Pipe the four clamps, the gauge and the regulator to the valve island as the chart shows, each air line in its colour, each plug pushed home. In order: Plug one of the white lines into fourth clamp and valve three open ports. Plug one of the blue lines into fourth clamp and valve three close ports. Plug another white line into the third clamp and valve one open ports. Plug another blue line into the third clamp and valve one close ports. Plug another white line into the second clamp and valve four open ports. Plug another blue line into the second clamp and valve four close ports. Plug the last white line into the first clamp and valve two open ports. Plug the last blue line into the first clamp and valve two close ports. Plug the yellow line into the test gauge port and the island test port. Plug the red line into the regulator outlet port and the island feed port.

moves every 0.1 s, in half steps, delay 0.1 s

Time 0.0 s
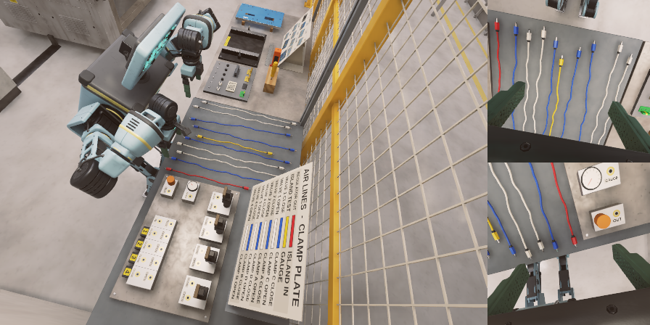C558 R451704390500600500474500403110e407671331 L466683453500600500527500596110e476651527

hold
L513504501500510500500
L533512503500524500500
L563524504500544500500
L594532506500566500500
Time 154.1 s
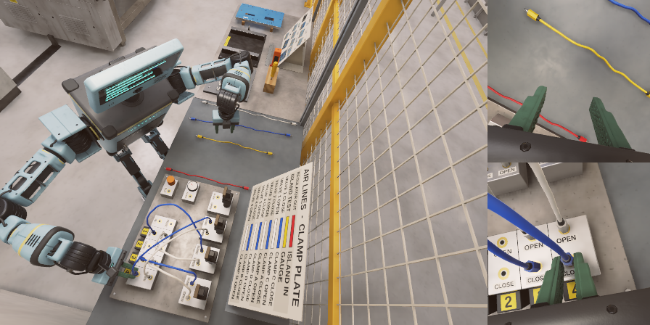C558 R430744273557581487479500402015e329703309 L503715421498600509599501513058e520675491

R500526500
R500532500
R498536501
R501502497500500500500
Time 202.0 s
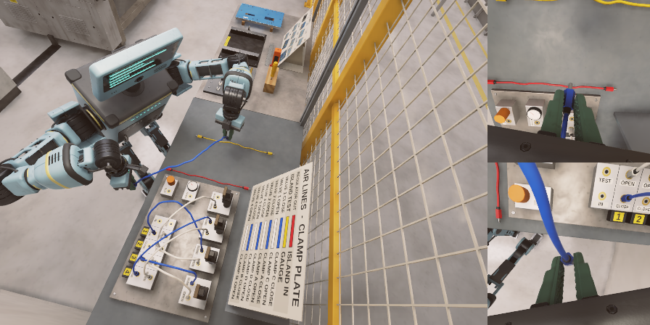C558 R421711345508600501512500401015e345673324 L507707406496599488592500462014e516675486

R491518446501508491500 L471532381456434503500e498510465
R490520440501508491500 L469536377455428500500e492502454
R488522434501510491500 L469538381460430496500e483494436
R486524428500512489500 L470540392465436492500
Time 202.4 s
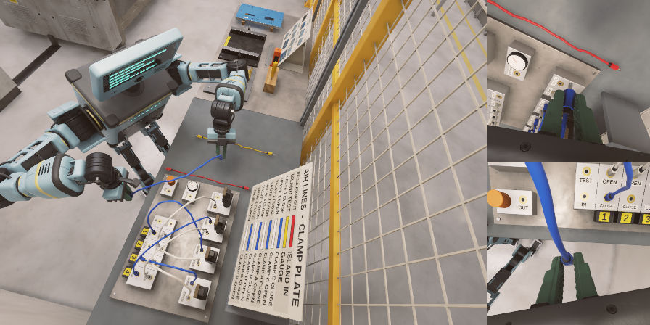C558 R419715334514599501506500400015e338679323 L500714380505591459599499511014e515677478

R485526425500512489500 L479542416476446492500
R485528425498512490500 L489544442487458494500
R489524430498512490500 L502552461495466498500
R491522435498512490500 L512562468497472499500
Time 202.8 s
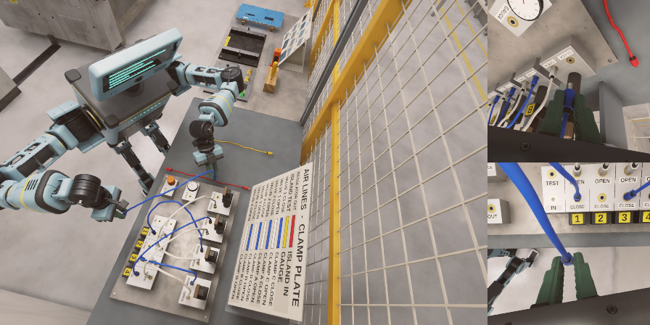C558 R416720318522598500497500400015e330686323 L495723362528582450587500549014e509678462

R491520441499510492500 L519566472500476500500e483526455
R490518450500508494500 L522564473500478500500
R493512464498506494500 L520552480500484500500
R496508478499504496500 L515538488500490500500
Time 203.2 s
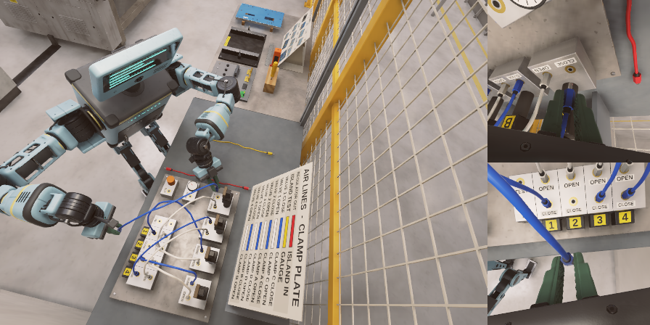C558 R414725306527596498490500401015e326690324 L498737356537582456576500565014e506683452

R498502490 L509516495
L504504499
R500500500 L500500500
hold
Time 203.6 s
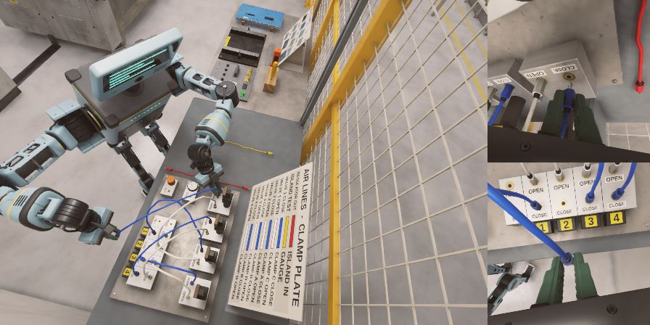C558 R413726302529596496488500401015e325690324 L501742354539582458573501568014e505687450

hold
hold
R501500502
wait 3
L499500498
L496502495
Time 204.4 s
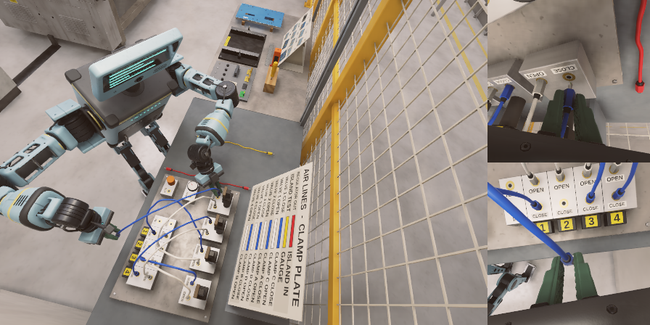C558 R413726303529596496488500401015e325690324 L500742354539582458573500568014e505687450

L495504493499500498500
L496506495
L499506498
L500508500
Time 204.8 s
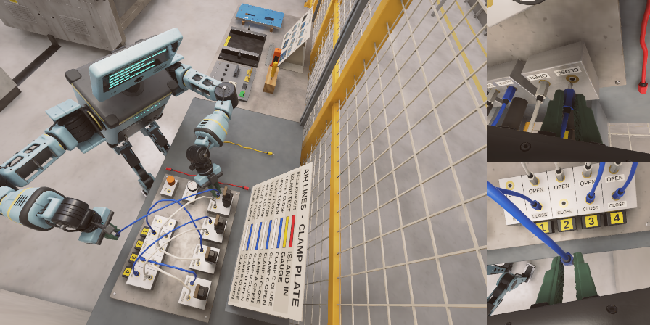C558 R413726303529596496488500401015e325690324 L500743353539581458573500568014e504687449

L501510502
L501512502
L500512500
L500514500
